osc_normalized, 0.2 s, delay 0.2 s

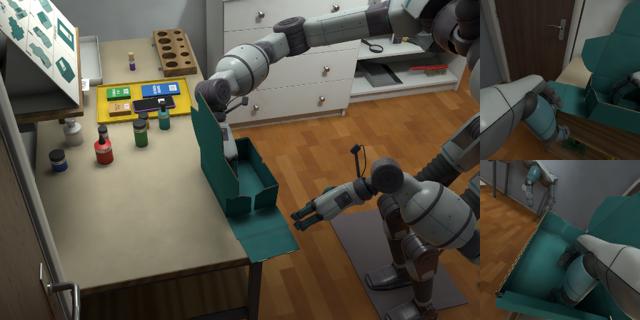R 761 -64 823, 0 0 -100, 5 100 0, 55, tips 22 21 153, 30 96 155, 6 96 154. L 589 156 843, 37 -52 -77, -82 -58 0, 44, tips 21 -25 153, 30 -90 155, 6 -91 154. Base. Camera 1041 1092 1913, -20 -73 -66, -97 25 2

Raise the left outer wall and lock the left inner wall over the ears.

[0.000, 0.000, 0.000, 0.000, 0.000, 0.000, -0.05, 0.000, 0.000, 0.000, 0.000, 0.000, 0.000, 0.000, 0.000, 0.000, 0.029, 0.013, 0.069, 0.176, -0.132, -0.125, 0.17, -0.001, 0.021, 0.002, 0.000, -0.019, 0.000, 0.000, -0.023, 0.007, 0.000, 0.000, 0.000]
